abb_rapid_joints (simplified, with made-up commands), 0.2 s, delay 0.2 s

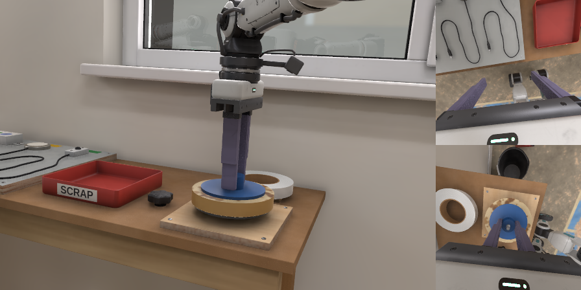R joints 94 59 -101 100 -89 82 -49, 466 -316 74, 0 0 -100, -100 -1 0, 35. L joints 93 51 -76 127 -79 101 -102, 341 185 181, 0 0 -100, 0 -100 0, 128. Torso joints 316. Base. Camera -161 -528 253, 92 36 -18, 37 -93 6
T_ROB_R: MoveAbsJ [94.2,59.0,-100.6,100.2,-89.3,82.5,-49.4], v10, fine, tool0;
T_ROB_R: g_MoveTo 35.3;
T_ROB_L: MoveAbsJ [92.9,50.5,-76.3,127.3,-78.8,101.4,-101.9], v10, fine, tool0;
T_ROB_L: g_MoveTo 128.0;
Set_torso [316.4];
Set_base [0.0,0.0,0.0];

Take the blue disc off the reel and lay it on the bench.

T_ROB_R: MoveAbsJ [95.9,59.2,-99.5,100.5,-88.0,84.9,-49.4], v100, fine, tool0;
T_ROB_R: g_MoveTo 0.0;
T_ROB_L: MoveAbsJ [92.9,50.6,-76.3,127.4,-78.8,101.4,-101.8], v10, fine, tool0;
Set_base [-0.1,0.0,0.0];
